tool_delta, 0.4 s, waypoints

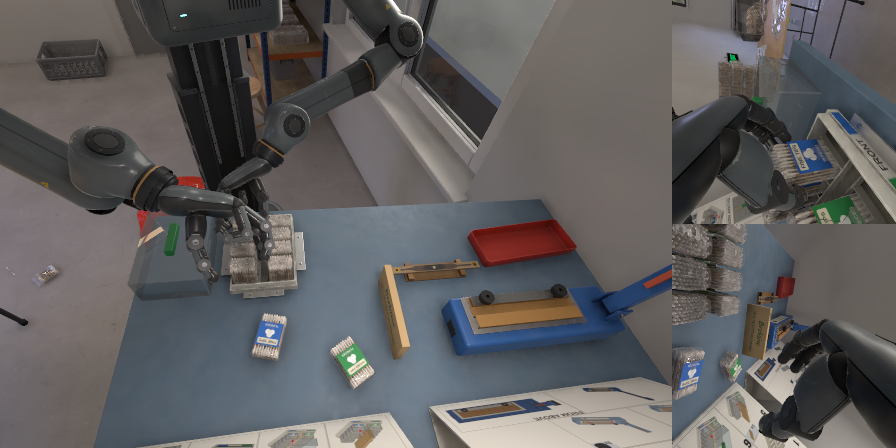R -113 429 258, 44 54 -72, 85 1 53, 62, tips 16 8 124, 27 86 125, 6 86 125, -13 40 66. L -148 547 429, 10 75 -65, 99 -1 14, 52, tips 16 -12 124, 27 -81 125, 6 -81 125, -14 -43 57. Camera 617, 6 78 62, 100 -8 0

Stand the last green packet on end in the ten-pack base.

R490549562514506507498t500501500i500499500m500499500r500500500 L484504472499501499501t500500500i500500500m500501500r500501505
